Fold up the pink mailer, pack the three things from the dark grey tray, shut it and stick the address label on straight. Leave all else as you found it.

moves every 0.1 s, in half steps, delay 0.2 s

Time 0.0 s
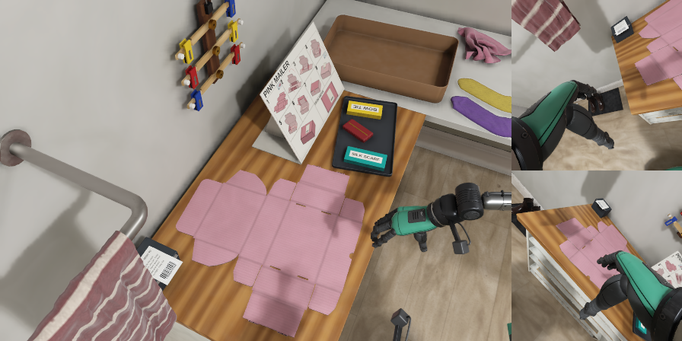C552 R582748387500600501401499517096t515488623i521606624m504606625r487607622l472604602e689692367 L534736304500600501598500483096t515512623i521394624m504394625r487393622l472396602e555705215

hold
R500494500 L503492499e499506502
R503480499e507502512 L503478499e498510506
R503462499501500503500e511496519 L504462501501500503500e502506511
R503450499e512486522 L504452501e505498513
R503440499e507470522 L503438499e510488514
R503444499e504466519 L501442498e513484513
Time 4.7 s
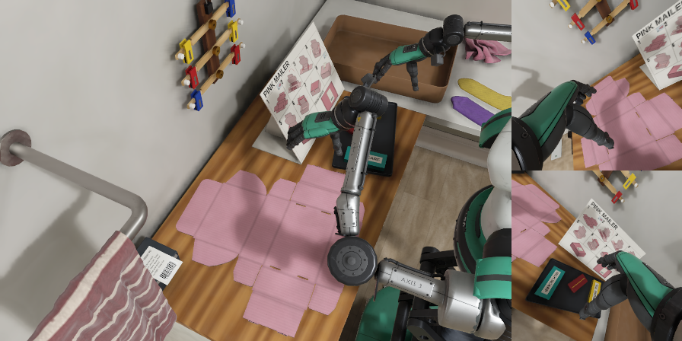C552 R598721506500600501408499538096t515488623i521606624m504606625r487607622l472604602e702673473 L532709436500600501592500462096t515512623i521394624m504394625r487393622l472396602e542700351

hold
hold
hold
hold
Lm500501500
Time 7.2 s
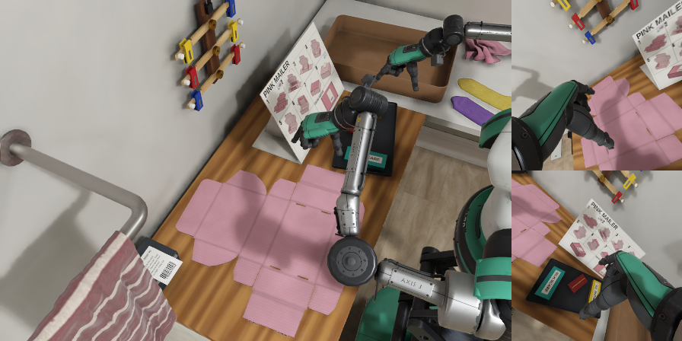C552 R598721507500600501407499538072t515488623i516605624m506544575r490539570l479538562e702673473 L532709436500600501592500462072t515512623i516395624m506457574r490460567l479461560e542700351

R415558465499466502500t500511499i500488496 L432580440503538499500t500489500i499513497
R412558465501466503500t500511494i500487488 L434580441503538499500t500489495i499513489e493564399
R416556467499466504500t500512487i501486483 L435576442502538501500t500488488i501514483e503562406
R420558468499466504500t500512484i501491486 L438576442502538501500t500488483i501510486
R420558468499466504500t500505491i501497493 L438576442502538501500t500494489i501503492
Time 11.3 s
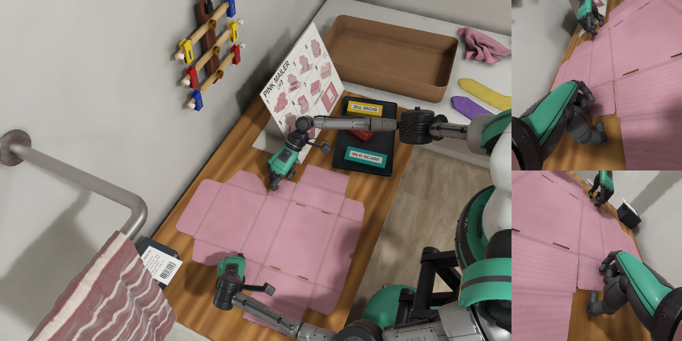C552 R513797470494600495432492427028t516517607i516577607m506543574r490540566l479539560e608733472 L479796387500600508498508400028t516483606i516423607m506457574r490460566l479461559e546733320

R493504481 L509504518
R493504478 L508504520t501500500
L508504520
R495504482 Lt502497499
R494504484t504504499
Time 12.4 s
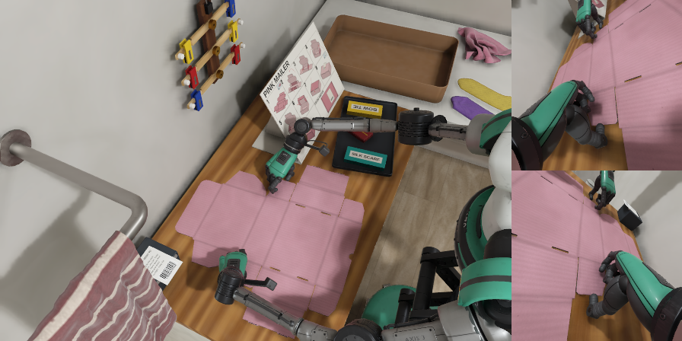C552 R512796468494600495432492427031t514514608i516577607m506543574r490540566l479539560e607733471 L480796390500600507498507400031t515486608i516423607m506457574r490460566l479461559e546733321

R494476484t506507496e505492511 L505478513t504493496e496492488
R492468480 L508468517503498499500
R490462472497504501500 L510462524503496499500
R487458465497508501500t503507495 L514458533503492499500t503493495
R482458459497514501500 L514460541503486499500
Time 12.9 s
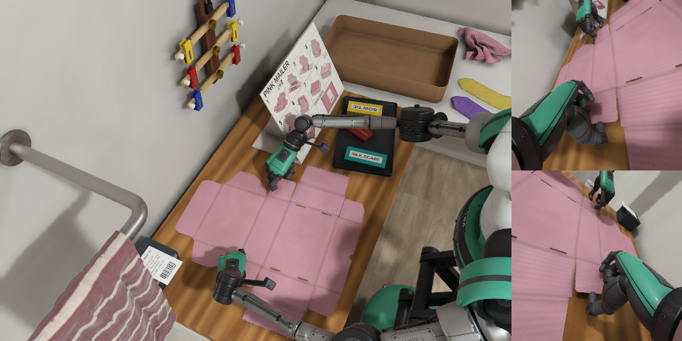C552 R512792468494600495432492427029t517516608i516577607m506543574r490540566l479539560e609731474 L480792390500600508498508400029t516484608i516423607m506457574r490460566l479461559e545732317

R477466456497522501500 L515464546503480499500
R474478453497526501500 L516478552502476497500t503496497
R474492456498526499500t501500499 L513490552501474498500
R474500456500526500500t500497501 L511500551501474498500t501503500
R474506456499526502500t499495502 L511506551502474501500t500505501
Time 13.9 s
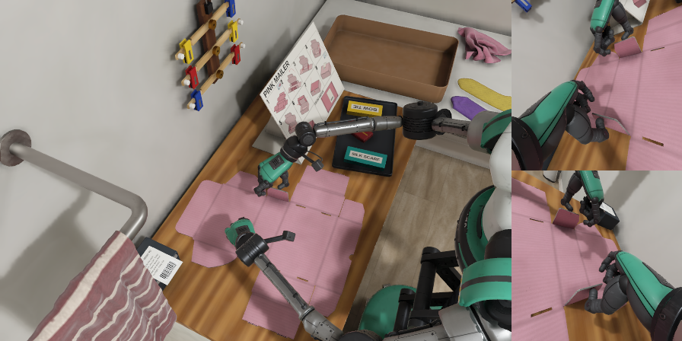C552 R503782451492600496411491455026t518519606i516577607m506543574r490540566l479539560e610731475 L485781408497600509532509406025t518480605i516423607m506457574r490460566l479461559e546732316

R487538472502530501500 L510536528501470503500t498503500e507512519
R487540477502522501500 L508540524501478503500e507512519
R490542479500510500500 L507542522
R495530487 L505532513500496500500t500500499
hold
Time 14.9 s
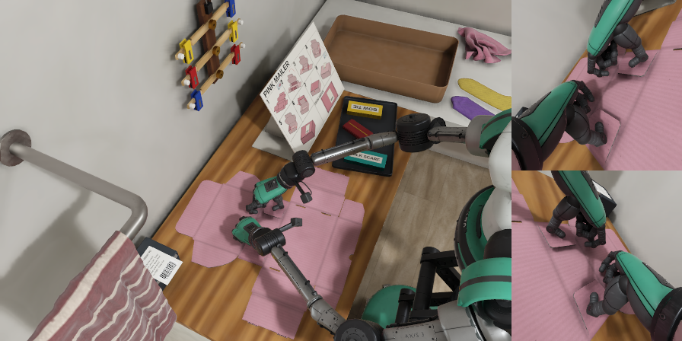C552 R498794442490600498403490477029t515517607i516577607m506543574r490540566l479539560e607736469 L488793418494599509554510417029t515483607i516423607m506457574r490460566l479461559e548737323

R508434513499494502500 L497434486500506500500
R518426512500488500500 L503426481500514500500
R529428515500480500500 L510428471500520500500t499500500
R539434517500476500500t499500500 L517434461500524500500
R560452521500474500500 L529454442498526499500
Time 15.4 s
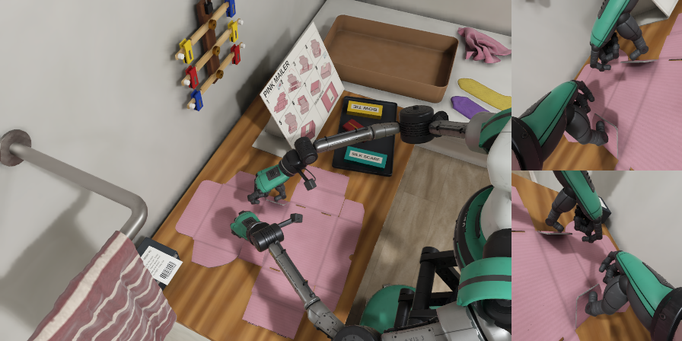C552 R501779445490599497405490470028t517517607i516577607m506543574r490540566l479539560e610731475 L488779414495599509547511413028t517483607i516423607m506457574r490460566l479461559e546732316

R580472525501474498500e562482551 L539472427499528497500
R596488529499472497500 L549488413499528497500
R601494529499472497500 L553494408499526497500e525484409
R602502528499474497500 L555504407498526499500
R601508522499474497500 L556508413498526499500
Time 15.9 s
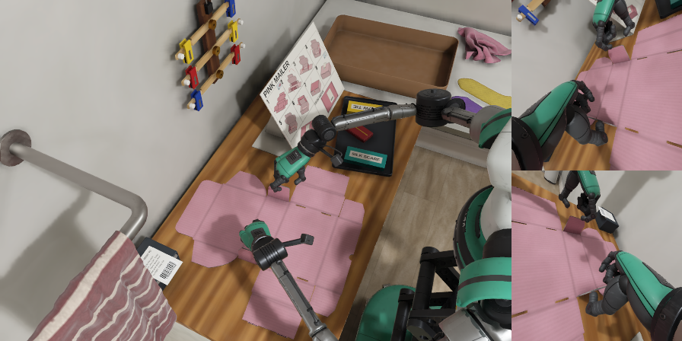C552 R521772451491600496414490449028t516517607i516577607m506543574r490540566l479539560e626727487 L498772396497599510526510404028t516483607i516423607m506457574r490460566l479461559e549729297

R596518514498478499500 L559518424499522497500
R588524506498482499500 L560524436499518497500
R583534495499486497500 L562534448499514497500
R577540489499488497500 L563538453499512497500
R576544484501488498500 L565542457499512497500
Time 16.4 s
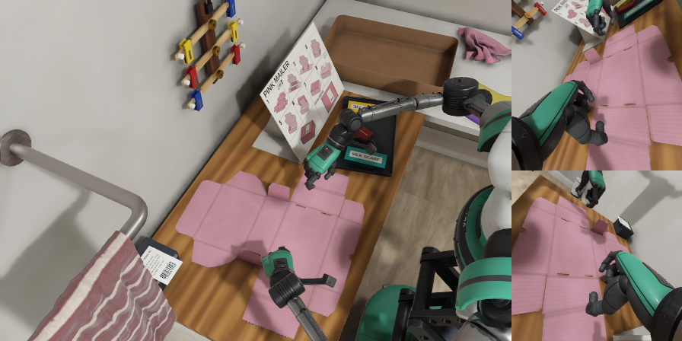C552 R544777454493600494424491435028t516517607i516577607m506543574r490540566l479539560e645724493 L513777378498600509509510401028t516483607i516423607m506457574r490460566l479461559e559725279

R574542483500488500500 L566544460498512499500
R574544483498490499500 L566544460498512499500
R573544484498490499500 L563544460498510499500
R548546489 L542544473
R521544495 L519544489
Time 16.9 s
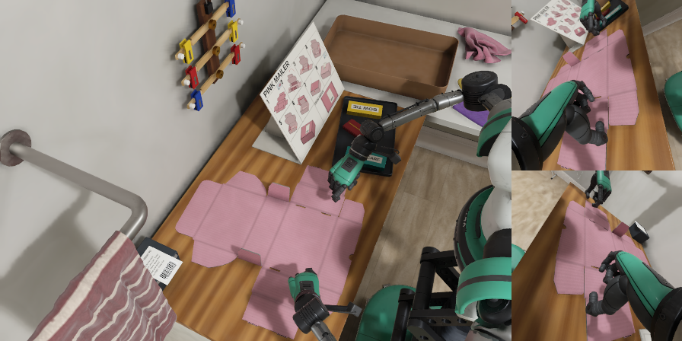C552 R561787451493600494430491429028t516517607i516577607m506543574r490540566l479539560e656721494 L527787368500600509500509400028t516483607i516423607m506457574r490460566l479461559e565722270

R500538500 L503538499501502498500
R497530501 L497530501
R499522502 L499522502500500500500
R502516501 L500516500
hold
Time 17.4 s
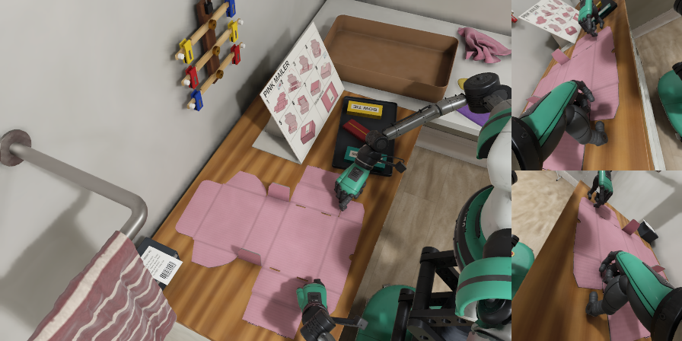C552 R565796450494600493432491427028t516517607i516577607m506543574r490540566l479539560e659723494 L531796366501600509498509400028t516483607i516423607m506457574r490460566l479461559e568723269

L500510500t501500500
hold
R500508500t501499500
hold
R497506493 L503506507t501502501
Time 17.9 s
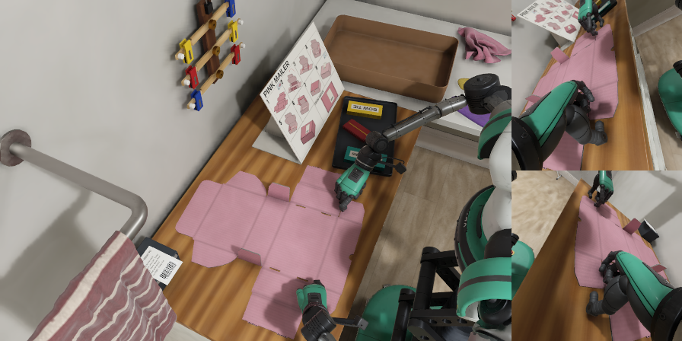C552 R565797450494600494432491427028t515518606i516577607m506543574r490540566l479539560e659723493 L531796366500600508498508400027t516482606i516423607m506457574r490460566l479461559e568724269

R495504487 L505504513
R493504481t502499501e490502501 L508504520
R493504481 L508504520
R493504481 L509504518e493504507
R493504478t502500500 L511506519
L509506518t503497499
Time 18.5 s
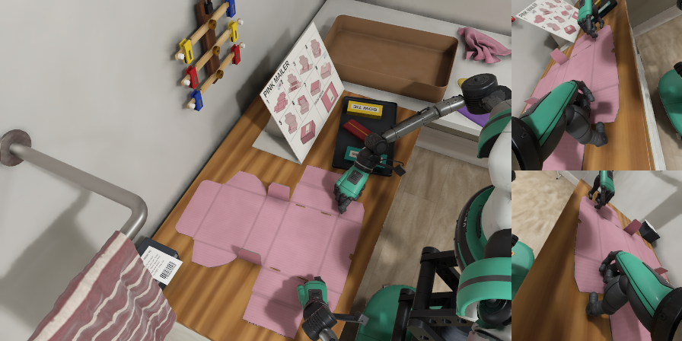C552 R564797447494600495432492427030t515515607i516577607m506543574r490540566l479539560e657724494 L532796368500600508498508400031t515486608i516423607m506457574r490460566l479461559e567725270

R494506484t503503499 Lt503495498
R496506485497500501500t504505498 Lt504493498
Rt504506498 Lt505492497
Rt505507498 Lt505491497
Rt505508497 L507506514t505491497
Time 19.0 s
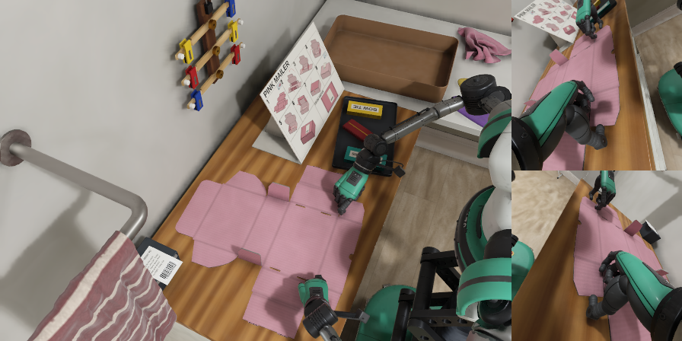C552 R564796446494600495432493427033t514512608i516577607m506543574r490540566l479539560e656724493 L532796369499600507498507400033t514488608i516423607m506457574r490460566l479461559e566725271

R495504487t505509497 L507504514t505491496
R495496487t505509496 L507498512t505491496
R496484485t505510496 L505490511t505490495
R495472482 L507480512
R492462476t505510494 L509470516
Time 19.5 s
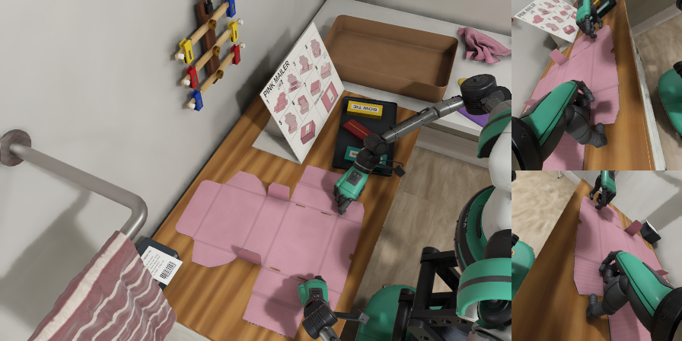C552 R564796447494600495432493427031t515514609i516577607m506543574r490540566l479539560e657724494 L532796368500600507498507400030t515485608i516423607m506457574r490460566l479461559e567724270

R490456469497508501500 L513462523503496499500t504492494
R485454461497514501500 L515458532503492499500t504492494
R479458452494522501500t504510493 L515458539504486498500
R474468449494526501500t504508495 L515464546504478498500
R471486447497530501500 L514476551502474497500
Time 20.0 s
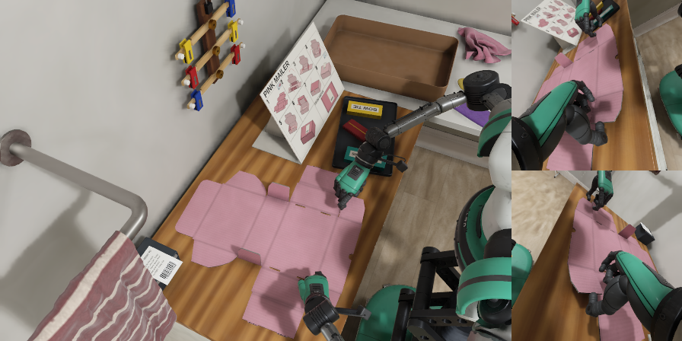C552 R563787445494600496429493429028t516517607i516577607m506543574r490540566l479539560e657721495 L532788369499600507499507400028t516483607i516423607m506457574r490460566l479461559e566721269

R471498454500530500500 L513488552501472498500t503499498
R471506457499530502500t500495502 L513496552501472498500
R471514457499528502500t499493503 L512504554502474501500t500504501
R475524459499528502500t499492503 L511512551502474501500t499505502
R477528463499530502500t498493502 L512514547502474501500t498506502
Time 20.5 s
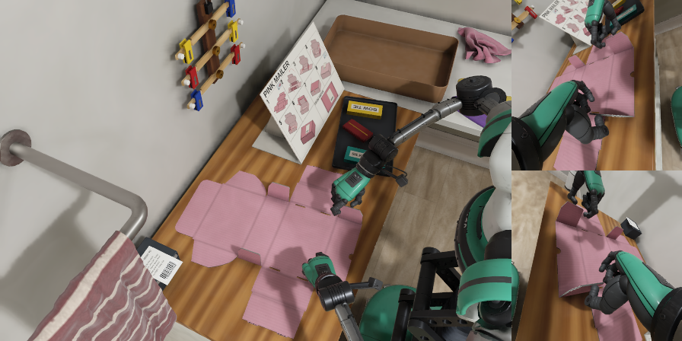C552 R557781432492600496414491450020t520525603i516577607m506543574r490540566l479539560e650728492 L536779381499600509521509403019t520474602i516423607m506457574r490460566l479461559e564726273

R482536466499532502500t497494501 L512518539502474501500t498508502
R482540469501532503500 L511528534502472501500t498507501
R486544474501524503500t498496500 L508536532501470503500t498506501
R488544478500514500500 L506540531501470503500t498505500
R493532486t499498499 L507542526502478501500t498504500
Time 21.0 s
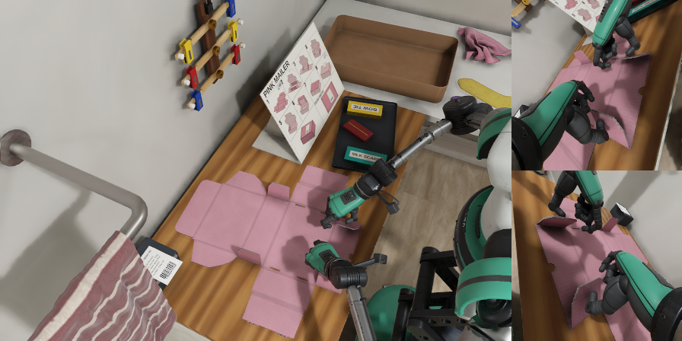C552 R551789423490599497404490474028t517517606i516577607m506543574r490540566l479539560e646742484 L538785391496600509543510410028t517482606i516423607m506457574r490460566l479461559e565738282

L507542522
Rt500499499 L507528512t499501499
Lt500500499
hold
Rt501499499 L497504501t502500499
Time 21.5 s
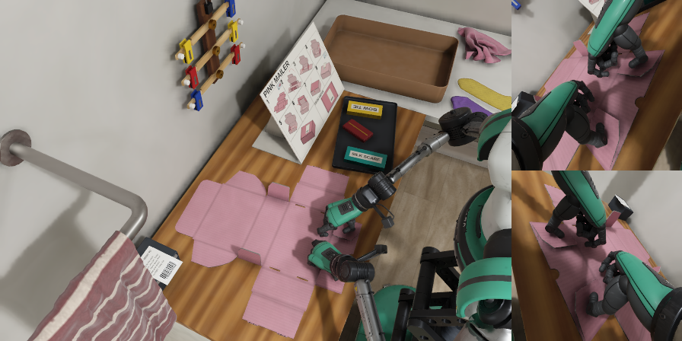C552 R550794421490599498403490478029t515516607i516577607m506543574r490540566l479539560e645744481 L540794397495599509554510416030t514485607i516423607m506457574r490460566l479461559e567745287

R499502502 L497502501t502500499
R501482506t502499499 L497482501
R501458510e498478518 L496456499t502500499e484482494
R488438514500496500500 L483438503499504502500
R476436515501492498500 L470436509496508499500t501500499
R469440518502486497500t500500499 L463440509496514499500
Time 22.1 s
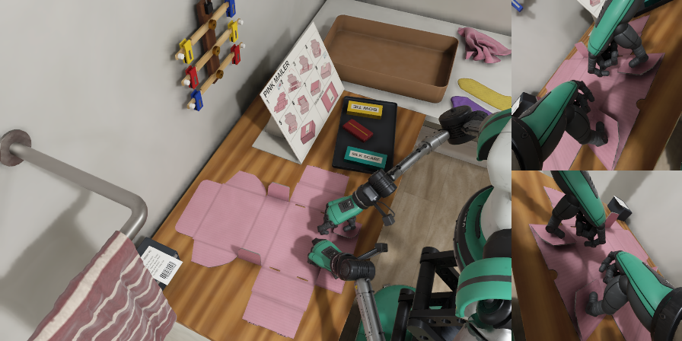C552 R550790422490599497403490478029t516516607i516577607m506543574r490540566l479539560e645743483 L540790397495599509554510416029t516484607i516423607m506457574r490460566l479461559e566744287

R473446523505482496500t499500500 L466446504496518499500t499500500
R487460520509476501500 L477460494496522507500t499500500
R503474514512472508500 L492474490496528514500
R515484510515470510500 L504484483495532518500
R519484511517468511500 L507486478497532519500
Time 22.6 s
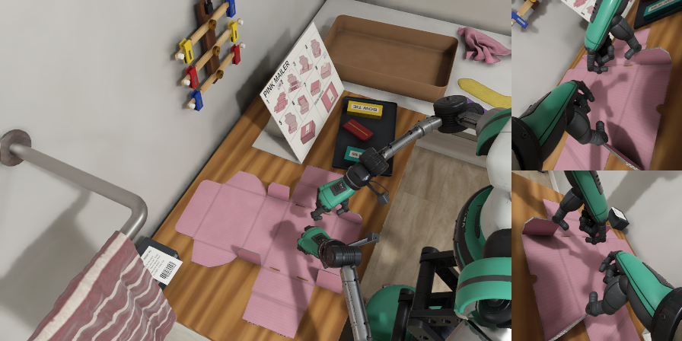C552 R544776427491600501408492462029t516517607i516577607m506543574r490540566l479539560e639734487 L532775397493600506541508409028t516483607i516423607m506457574r490460566l479461559e558736288

R522486510517468511500 L508486474497532519500
R525488512517468511500 L509488472497532519500
R527488513517468511500 L511488473495532518500
R527488513517468511500 L511488473495532518500
R527488513517468511500 L511486473497532519500
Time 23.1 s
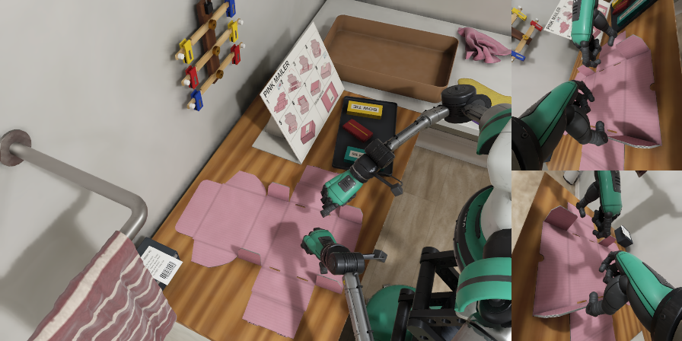C552 R549772430480597511423491437029t516517607i516577607m506543574r490540566l479539560e645728492 L533772391477597506512509401028t516483607i516423607m506457574r490460566l479461559e559729280

R527488513515470510500 L510488471498530518500
R527488513515470510500 L510488471498530518500
R527488513517468511500 L510488471495532518500
R527488513517468511500 L509488472495532518500
R525488512515470510500 L508488474496530517500
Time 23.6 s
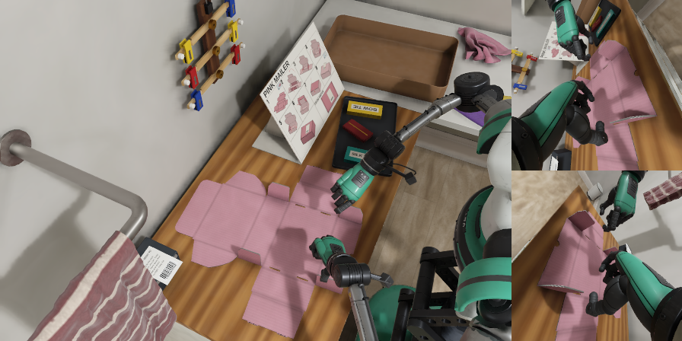C552 R555769434466592518444495418029t516517607i516577607m506543574r490540566l479539560e653720495 L535768384463592511483505402028t516483607i516423607m506457574r490460566l479461559e563721272

R516492508510480507500 L505492482497520512500
hold
R500500500500498500500 L501500498500502500500
hold
hold
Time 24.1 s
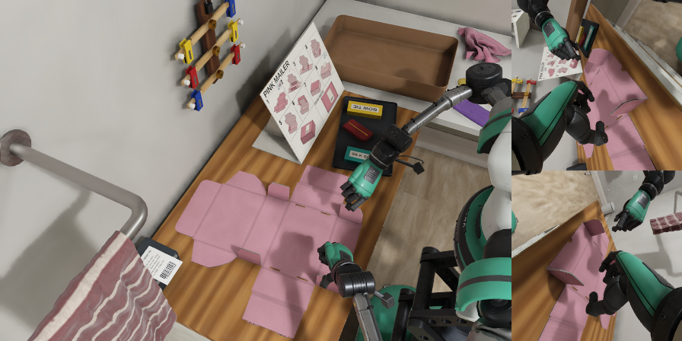C552 R559767436457588519459500409029t516517607i516577607m506543574r490540566l479539560e657716496 L536766380456588516466500406028t516483607i516423607m506457574r490460566l479461559e565716268

hold
Lt501501503i500497505m500500503
Lt502508512i501489514m499498520
Lt500517516i502478516m499478541
Lt496525513i507479512m500452547
Lt498521506i506484504m501440531
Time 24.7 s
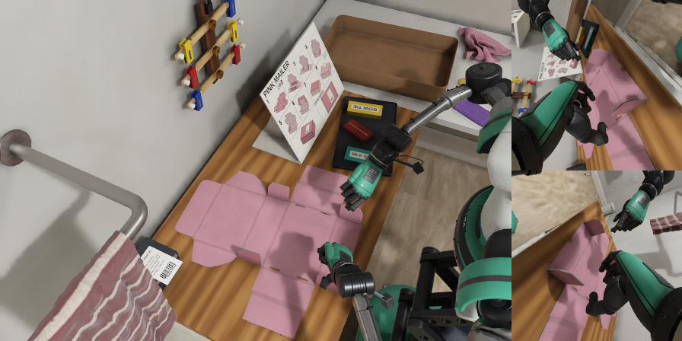C552 R559767436457588519459500409029t516517607i516577607m506543574r490540566l479539560e657716496 L536766380456588516466500406043t518491618i517411621m505455595r490460566l479461559e565716268

Li504495501m501460511
Lt501505499i502497499m501478500
hold
hold
Rt501500502i500501503m500500502
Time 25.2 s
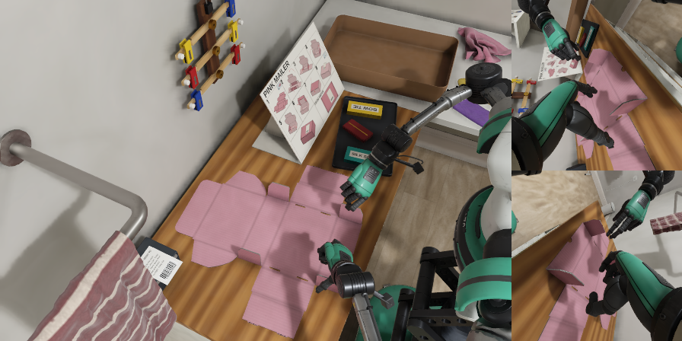C552 R559767436457588519459500409029t516517607i516577607m506543574r490540566l479539560e657716496 L536766380456588516466500406096t515512623i523395624m506395626r490460566l479461559e565716268

Rt502495509i500508511m500501514
Rt502486516i502519517m499517537
Rt500477514i505524513m499541547
Rt497477507i506516506m501555535
Rt500485501i506506501m502544515
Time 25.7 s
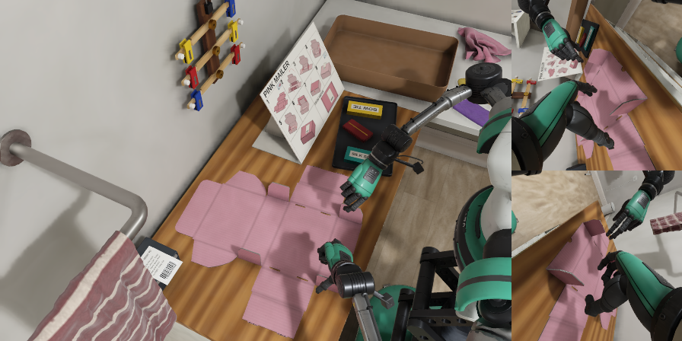C552 R559767436457588519459500409058t518503622i518596624m505557610r490540566l479539560e657716496 L536766380456588516466500406096t515512623i524394624m506394625r490460566l479461559e565716268

Rt499493499i504504499m501528502
Ri502503499
Rm500506500
Rt499499500i500501500
hold
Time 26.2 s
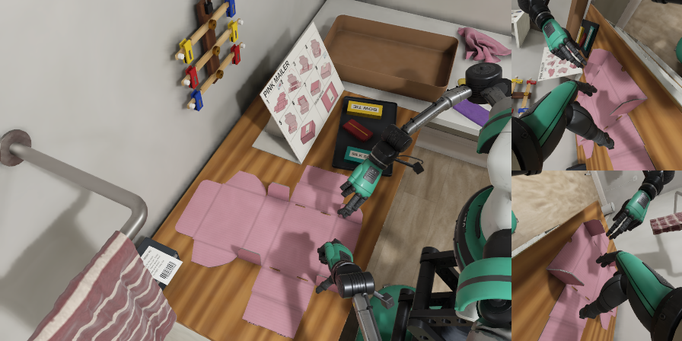C552 R559767436457588519459500409096t516489623i524605624m506605625r490540566l479539560e657716496 L536766380456588516466500406096t515512623i524394624m506394625r490460566l479461559e565716268

Rt499508502i500494502m500497500 L500500500t500498501i500506502m500502500
R500504500t500515502i500487501m500492500 L500504500t500492501i500512501m500508500
R498508499t500517501i500485501m500488500 L498508499t500489501i500515501m500512500
R498510499t500512500i500489500m500488500 L498510499t500486501i500511500m500512500
R497510498t500510500i500490500m500488500 L498510499i500510500m500512500
R498510499t500512500i500489500m500488500 L498512499i500511500m500512500
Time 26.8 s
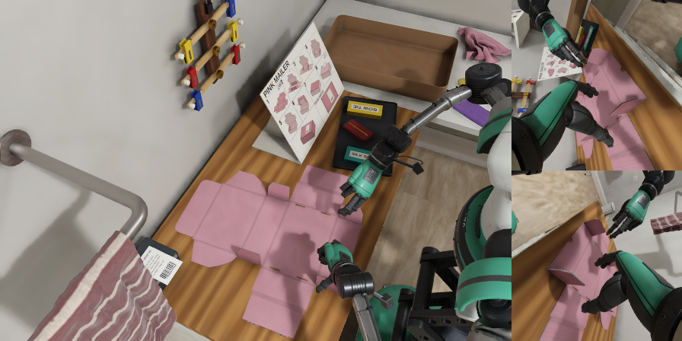C552 R559768436457588519459500409076t515503625i524592626m506597625r490540566l479539560e657716496 L536767380456588516466500406085t515505624i523408626m506403625r490460566l479461559e565717268

R498510499t500516500i500489500m500488500 L497512498t500497498i500511500m500512500
R498512499i500489500m500488500 L497510498t500492499i500511500m500512500
R497512498t500510500i500488500m500488500 L497510498t500489500i500512500m500512500
R497510498t500508500i500488500m500488500 L498510499t500488500i500512500m500512500
R498510499t500502500i500494500m500490500 L498510499t500489500i500506500m500511500
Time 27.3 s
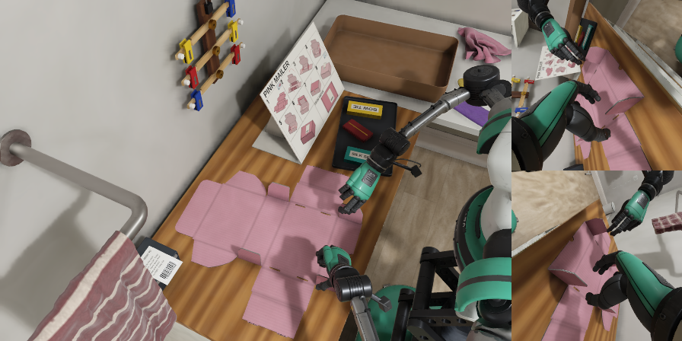C552 R558770435457588519459500409044t515520625i524578626m506580625r490540566l479539560e656718496 L536770379456588516466500406058t515494624i523422626m506419625r490460566l479461559e565717268

R498510499t500503500i500496500m500495500 L498510499t500490500i500504500m500505500
R498510499i500498500m500499500 L498510499t500490500m500503500
R498510499t501508498i499495499m500498499r500500499l500500498 L498510499t500494499i500505499m500504499
R499510502t500501500i500499500m500499500r500500501l500500499 L500510500t499500500i500501500m500501500
R500510500i500501500 L500512500t499500500m500501500
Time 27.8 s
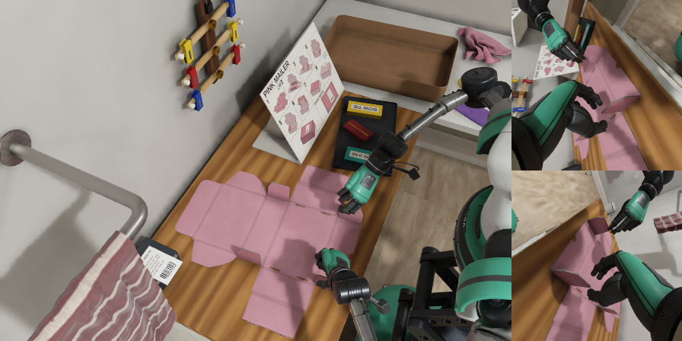C552 R558773435457588519459500409026t515526625i524567626m506568625r490540566l479539560e655719495 L535773379456588516466500406030t515477624i523433626m506432626r490460566l479461559e565718269

R500510500r500500501l500500501 L500512500t501489498i500504499m500504498r500500499l500500499
R501512498 L500510500t500499500i500499500m500499500r499500500l500500501
R500512500 L500510500t500499500l500500501
R500510500 L500510500r500500501l500500501
R500510500 L500510500
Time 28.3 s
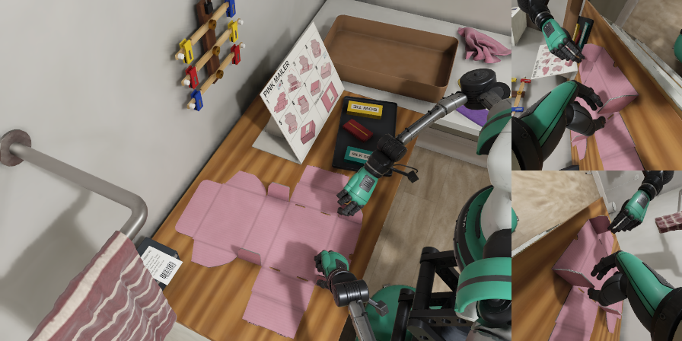C552 R558777435457588519459500409024t515527625i524566626m506567625r490540566l478539560e655721495 L535776379456588516466500406020t515470624i523436625m506436624r490460565l479461559e565719269

R502510501 L500510500
R502510501 L500510500
R500506500 L500506500
hold
hold
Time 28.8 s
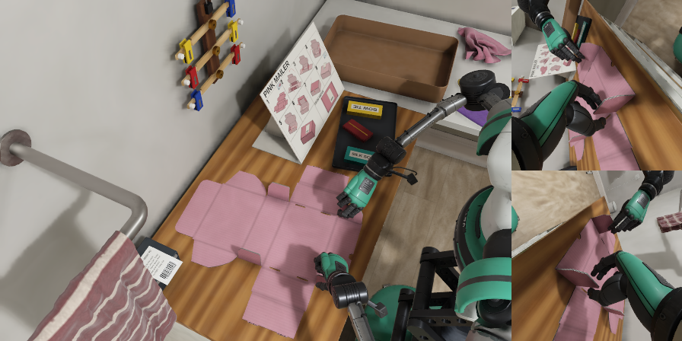C552 R558779435457588519459500409024t515527625i524566626m506567625r490540566l478539560e655721495 L535779379456588516466500406024t515473624i523434625m506434625r490460566l479461560e565720269

R500500500
Rt500503500i500497500m500498500 Lt500498500i500503500m500502500
Rt500506500i500494500m500495500 Lt500496500i500505500m500505500
Lt500496500i500505500
Rt500505500i500494500m500495500 Lt500496500i500506500m500505500
Rt500505500i500494500m500495500 Lt500497500i500506500m500505500
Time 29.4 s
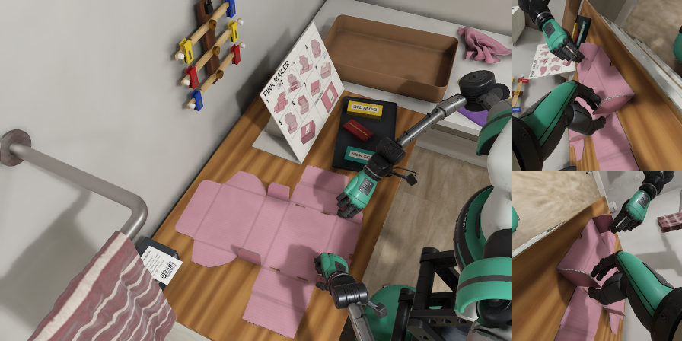C552 R558779435457588519459500409015t515532625i524562626m506563625r490540566l478539560e655721495 L535779379456588516466500406017t515469624i524438626m506437625r490460566l479461560e565720269

Rt500505500i500494500m500495500 Lt500497500i500506500m500505500
Rt500505500i500494500m500495500 Lt500497500i500506500m500505500
Rt500505500i500494500m500495500 Lt500496500i500506500m500505500
Rt500506500m500495500 Lt500496500m500505500
Rt500501500i500498499m500495500 Lt500496500m500505500
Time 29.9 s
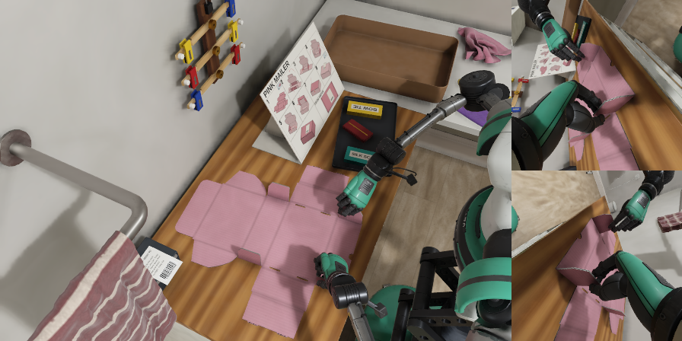C552 R558779435457588519459500409002t515538625i524554626m506556625r490540566l478539560e655721495 L535779379456588516466500406005t515465624i524446626m506445625r490460566l479461560e565720269

Rt501512495i498493497m500496497r500500499l501500499 Lt500496499i499504498m500502499
Rt503524489i497488494m499491494r500500497l501500497 Lt501485494i498510496m499506496r500499498l500500498
Rt504533483i496484493m499488492 Lt503474488i496514493m499510493r500500497l501500497
Rt504531485r500500497 Lt504471486i495516493m499512493
Rr500500497l501500497 L501500498t503472487i495517493r500500497l501499497
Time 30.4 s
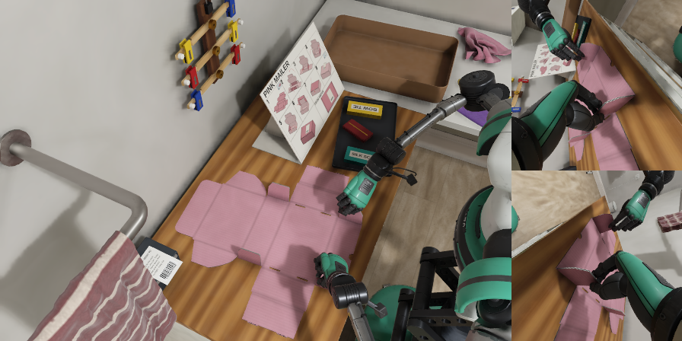C552 R558780435457588519459500409000t515540624i526552626m506553625r490540564l479539557e655721495 L535779379456588516466500406000t515462624i524449626m506449624r490460565l479461558e565720269

Ri491485493 Lr500500497
Rr500500497 Lr500500497l500500498
Rr500500497l500500498 Lr500500497l500500498
hold
Ri492484492r500501497l500501498 Lt503472486i496516492r500499497l500499498
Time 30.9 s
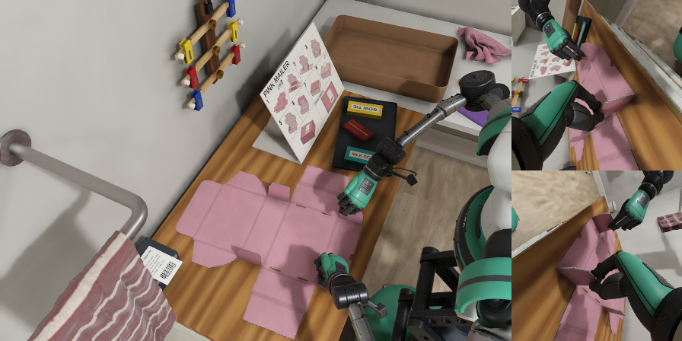C552 R558779435457588519459500409000t516540624i527551626m507553624r491540560l479539554e655721495 L535779379456588516466500406000t516462624i523449626m508450624r490460560l479460555e566720269

L497500501498500499500
R492498504496500488500 L491498503493500488500
R483496508489500473500r499501499l500501499 L483496508491500474500r499499498l500499498
R476496510485498466500e449504497 L476498510488500468500
R474500509485498466500e446506495 L473500511486500464500
